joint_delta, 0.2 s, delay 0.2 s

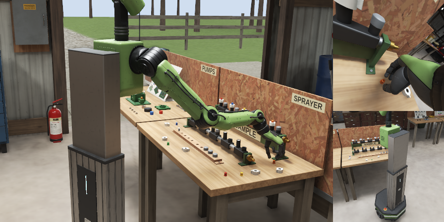R joints 28 31 56 -62 50, 566 -522 40, 0 0 -100, 51 -86 0, 19, tips 15 30 124, 24 64 126, 6 64 125, -10 40 66. Torso joints 810. Base. Camera -1108 -1279 743, 73 63 -27, 66 -75 2

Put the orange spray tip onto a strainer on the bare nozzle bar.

R523490433561465501t500500500i500500500m500501500r500500500 B500500500
